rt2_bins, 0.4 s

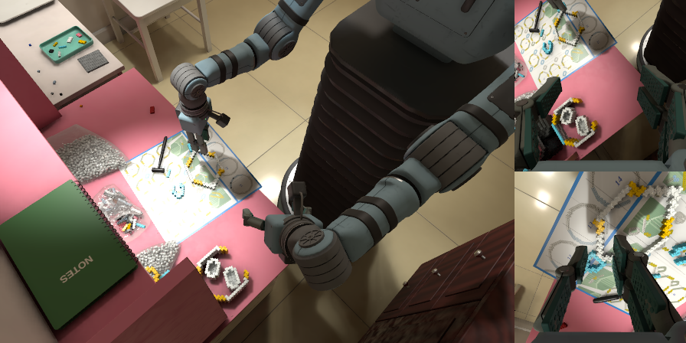R 438 -290 68, 0 0 -100, 88 47 -1, 30. L 494 27 220, -23 -57 -79, -78 60 -20, 89. Camera 686 168 834, -34 -33 -88, -73 68 2

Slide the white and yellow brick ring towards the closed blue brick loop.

0 127 128 111 129 127 126 191 128 128 128 128 128 128 66
